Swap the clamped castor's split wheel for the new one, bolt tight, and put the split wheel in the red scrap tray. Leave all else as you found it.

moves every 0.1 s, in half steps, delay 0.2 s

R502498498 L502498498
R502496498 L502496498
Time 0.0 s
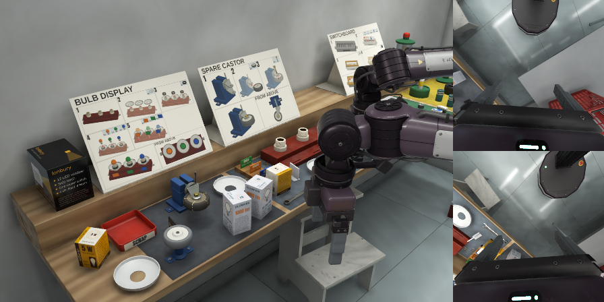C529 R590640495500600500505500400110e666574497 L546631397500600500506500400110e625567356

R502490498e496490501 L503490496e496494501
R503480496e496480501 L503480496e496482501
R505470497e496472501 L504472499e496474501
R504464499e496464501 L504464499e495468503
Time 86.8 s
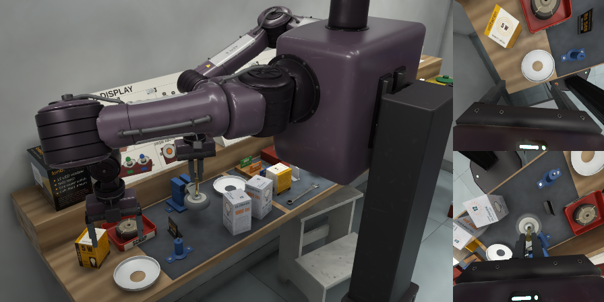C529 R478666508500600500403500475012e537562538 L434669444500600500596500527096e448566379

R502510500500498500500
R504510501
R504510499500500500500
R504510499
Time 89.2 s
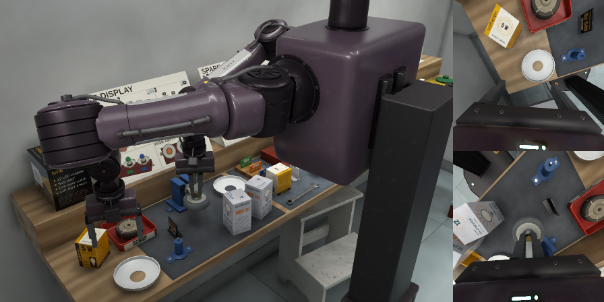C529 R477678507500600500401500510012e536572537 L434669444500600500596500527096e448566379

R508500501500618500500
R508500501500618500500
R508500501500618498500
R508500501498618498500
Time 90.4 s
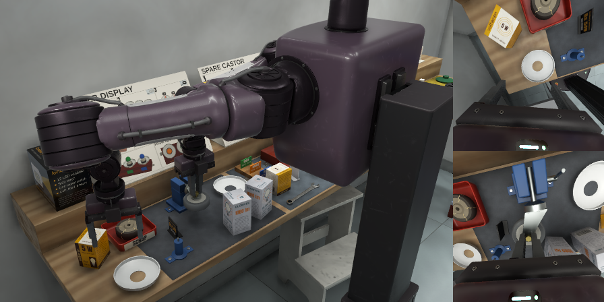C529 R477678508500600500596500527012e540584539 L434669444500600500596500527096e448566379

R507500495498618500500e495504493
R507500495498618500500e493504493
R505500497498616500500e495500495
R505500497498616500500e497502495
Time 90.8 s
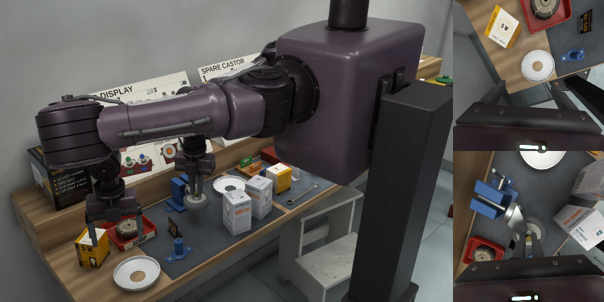C529 R477678508500600501588500452012e540585538 L434669444500600500596500527096e448566379

R505500497498618500500e499504496
R505500497498618500500e499504496
R502500498498616500500e499504496
R502500498498608500510e498496498
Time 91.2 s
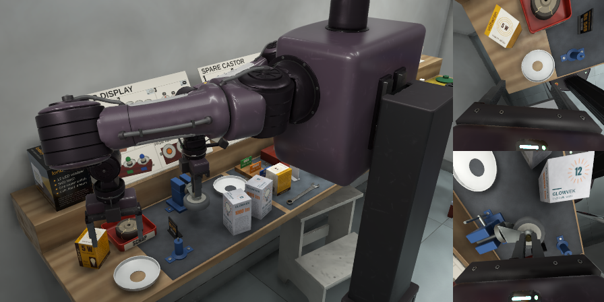C529 R478678508500600500507500400012e540585538 L434669444500600500596500527096e448566379

R502500498500568502509
hold
hold
R504498503498492500500
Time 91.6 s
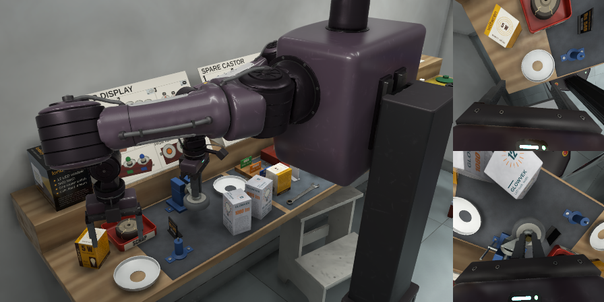C529 R478678507500600500467500406021e540585538 L434669444500600500596500527096e448566379

R504498501500452500500
R504498501500408500500
R502496498500388500500e487466494
R502498498500386500500
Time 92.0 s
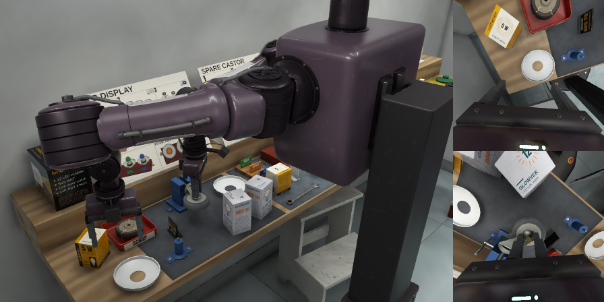C529 R478678508500600500513500401021e539583538 L434669444500600500596500527096e448566379

R502498498500386500500
R504498501500386500500e488464490
R504498501500386502500
R504498501500386502500
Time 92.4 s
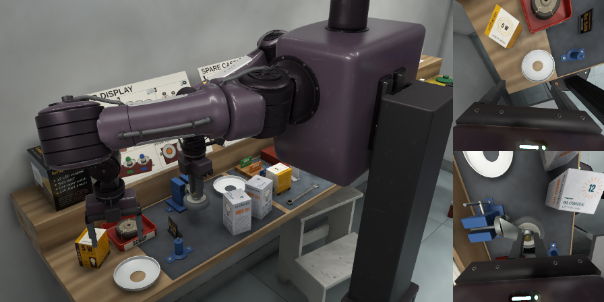C529 R477678508500600500584500446021e537575537 L434669444500600500596500527096e448566379

R504498501500384500500
R504498501500386500500e483462479
R504498499500386500500e485470483
R504498501500386500500
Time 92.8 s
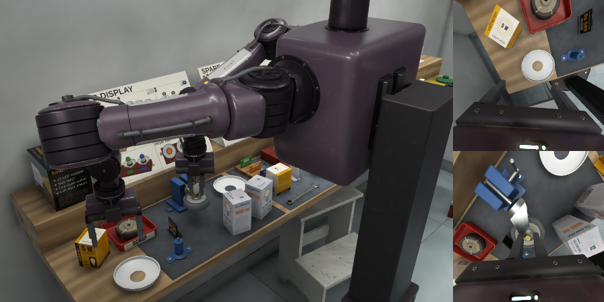C529 R478678508500600500598500520021e534567534 L434669444500600500596500527096e448566379

R502498500500386502500e495492493
R504498501500386502500e500504500 L504498501
R504500501500386500500e498510502
R504500501500386500500e498510500
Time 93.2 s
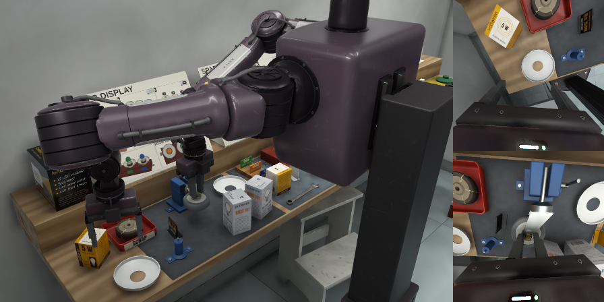C529 R478678508500600500548500588021e533564533 L434669444500600500596500527096e448566379

R502498500500386500500e496504497
R502498500500386500500e494500497
R504498499500384500500e496502497
R504498499500384502500e499502496
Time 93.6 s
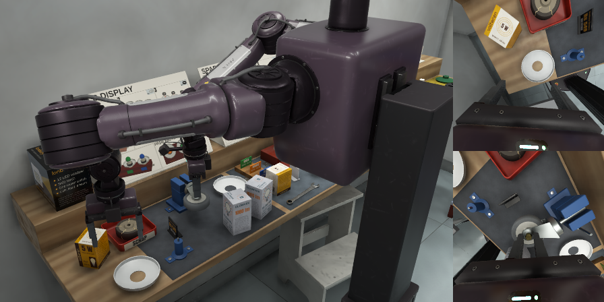C529 R478678508500600500464500593021e533565533 L434669444500600500596500527096e448566379

R504500501500386502500e499502496
R504500503500386500500e498506498 Le495502507
R504498499500386500500
R502496498500394500479
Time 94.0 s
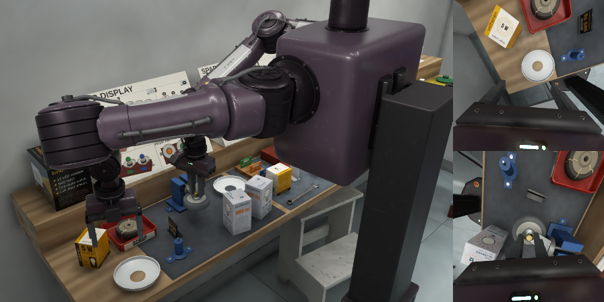C529 R478678508500600500402500521021e533565533 L434669444500600500596500527096e448566379

R504498499500434500500
R502498500500478500500
hold
R504500501500500500500
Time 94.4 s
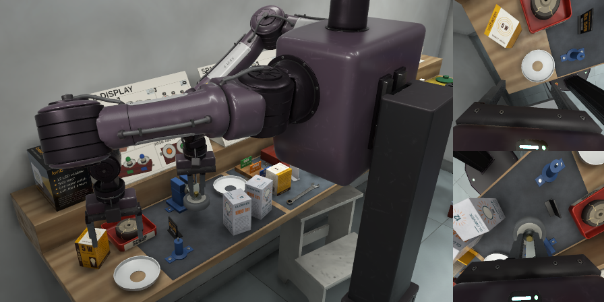C529 R478678507500600500402500481021e532561531 L434669444500600500596500527096e448566379

hold
hold
hold
R506500501500548500500
R506500501500598500500
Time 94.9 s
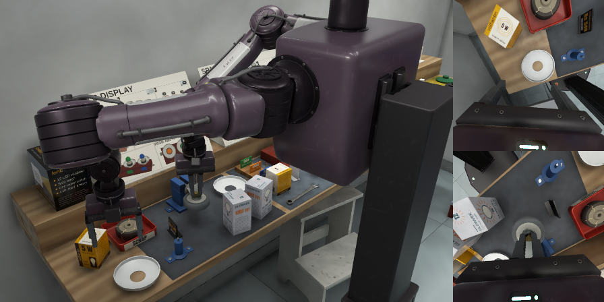C529 R477678507500600500402500481012e532561531 L434669444500600500596500527096e448566379

R506500501500616500500
R506500501500616500500
R508500501500616500500
R508500501498616500500
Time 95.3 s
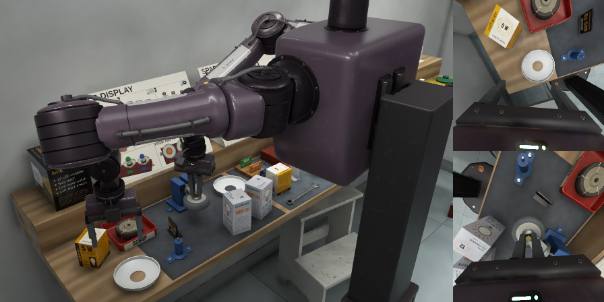C529 R477678508500600500417500556012e534568535 L434669444500600500596500527096e448566379

R508498499498616500500
R508498499500616500500
R508498499500616498500
R508498499498618498500
